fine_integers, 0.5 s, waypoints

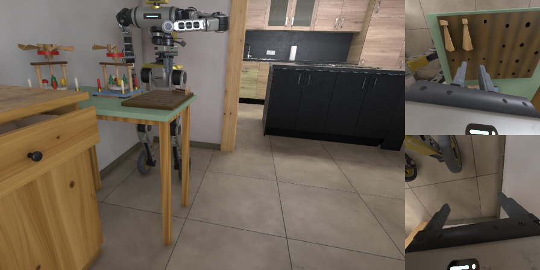R -143 -290 469, -7 5 -100, 6 -100 -5, 110. L 391 208 927, 0 1 -100, 96 -27 0, 27. Base. Camera 1546 650 1032, -91 -19 -36, -22 97 4
-14314,-28963,46937,-30902,-931,1112,11000,39072,20784,92689,-24979,-18934,-149,2732,0,0,0

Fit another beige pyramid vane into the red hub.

-14306,-29000,46935,-30905,-931,1119,11000,37324,30272,84385,-22302,-22169,-35,2732,-1,-10,0
